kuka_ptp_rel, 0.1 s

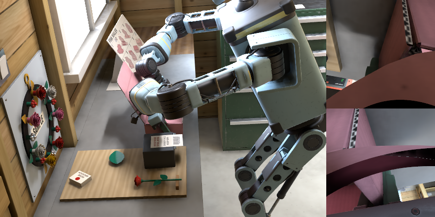R joints 105 27 -102 93 105 -85 64, 403 -112 28, -45 0 -89, -1 -100 0, 8. L joints 107 29 -104 94 106 -84 62, 404 128 25, -45 0 -89, -1 -100 0, 9. Torso joints 425. Base. Camera 297 1536 920, 8 -87 -48, -100 -4 -8

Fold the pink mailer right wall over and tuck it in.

R: GRIP(0.0)
L: GRIP(0.0)
